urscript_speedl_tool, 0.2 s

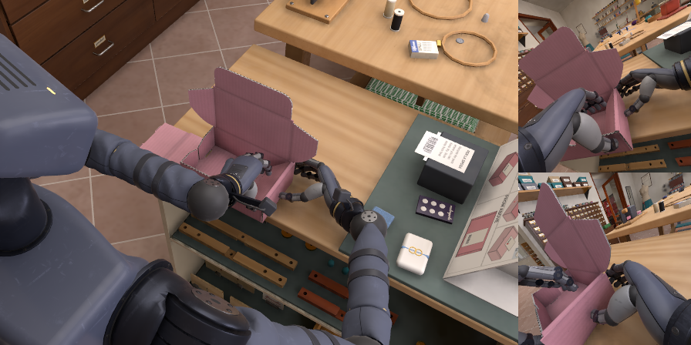R 91 957 735, -86 42 29, 24 -18 96, 62, tips 15 8 124, 21 86 125, 4 85 125, -13 85 121, -27 87 109. L 26 927 688, 26 94 24, -28 31 -91, 68, tips 13 -6 125, 21 -89 126, 4 -90 125, -13 -90 121, -27 -90 109. Base. Camera 1800, 2 78 62, 100 -3 0

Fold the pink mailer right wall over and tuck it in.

speedl(in_tool([-0.001, 0.011, -0.007, -0.03, 0.00, 0.02]), a=5) # right
rq_move(102) # right
set_thumb([0.000, 0.000, 0.000]) # right
set_index([0.000, 0.000, 0.000]) # right
set_middle([0.000, 0.000, 0.000]) # right
set_ring([0.000, 0.000, 0.000]) # right
set_little([0.000, 0.000, 0.000]) # right
speedl(in_tool([0.001, 0.008, 0.000, -0.04, 0.00, 0.01]), a=5) # left
rq_move(115) # left
set_thumb([0.002, 0.005, -0.001]) # left
set_index([0.000, 0.000, 0.000]) # left
set_middle([0.000, 0.000, 0.000]) # left
set_ring([0.000, 0.000, 0.000]) # left
set_little([0.000, 0.000, 0.000]) # left
set_base([0.000, 0.000, 0.00])
